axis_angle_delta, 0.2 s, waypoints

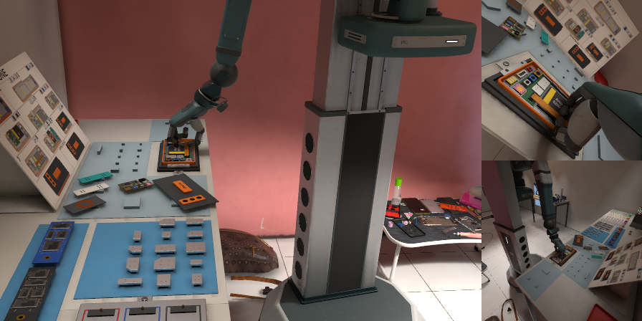R -94 -513 13, -5 6 -100, -22 -97 -5, 0, tips 17 35 106, 19 55 107, 7 44 66. Base. Camera 1231 -759 527, -88 27 -38, 28 96 3

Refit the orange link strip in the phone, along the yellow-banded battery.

position: 0.0 0.0 -0.1; rotation: 0.35 0.62 0.70 0.8; gripper: 0.7; thumb: 0.0 -0.5 0.0; index: -0.1 0.5 0.0; middle: 0.0 -0.1 0.1
base: 0.0 0.0 -0.1
